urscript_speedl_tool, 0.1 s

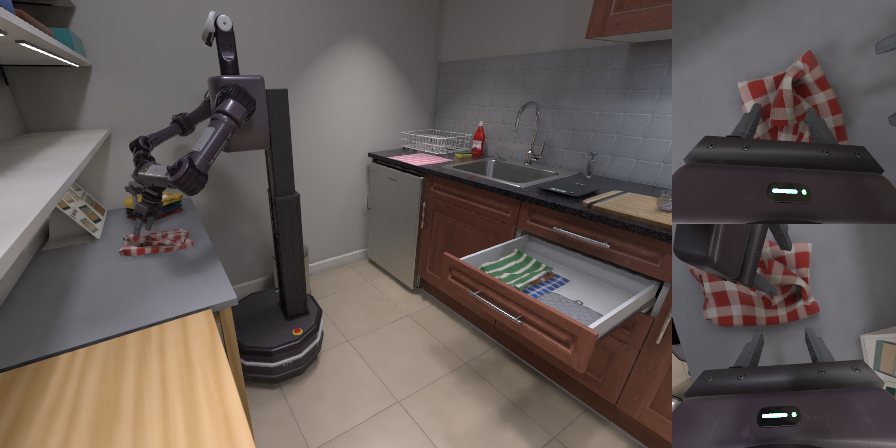R -815 466 1279, 3 90 -43, -93 -14 -35, 60. L -776 505 1168, -41 90 -12, 4 15 99, 65. Base. Camera 1356, -1 39 92, 100 2 0

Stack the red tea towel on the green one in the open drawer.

speedl(in_tool([0.000, 0.000, 0.000, 0.00, 0.00, 0.00]), a=5) # right
rq_move(117) # right
speedl(in_tool([-0.006, 0.008, 0.052, 0.00, 0.00, 0.00]), a=5) # left
rq_move(105) # left
set_base([0.000, 0.000, 0.00])
